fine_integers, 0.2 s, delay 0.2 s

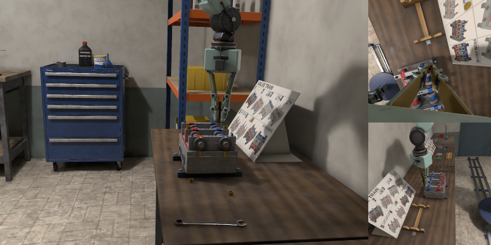R 313 -833 170, 0 0 -100, -41 -91 0, 12. Base. Camera -879 -543 427, 96 -13 -23, -12 -99 3
31252,-83261,17019,30696,-6555,-27,1190,0,0,0

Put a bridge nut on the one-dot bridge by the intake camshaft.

31229,-83251,16943,26917,-16177,3,0,0,-5,0
